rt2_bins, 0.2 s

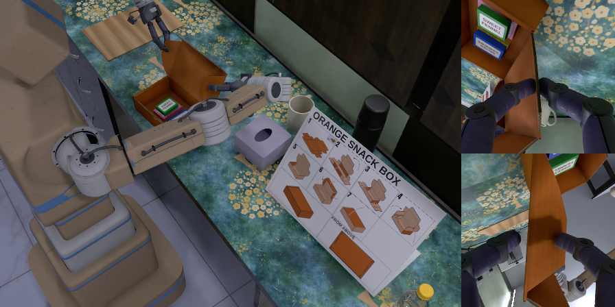R 516 -103 951, -27 85 -44, -89 -4 46, 33, tips 0 -25 145, 0 24 145. L 492 137 955, 2 -64 -77, 79 49 -38, 0, tips 0 6 145, 0 -7 146. Base. Camera -103 -950 2006, 37 47 -80, 78 -62 0

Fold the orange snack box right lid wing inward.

0 128 130 128 128 128 128 192 128 128 128 128 128 128 128 128 128 128 128 128 255 128 128 128 128 128 128 128 128 128
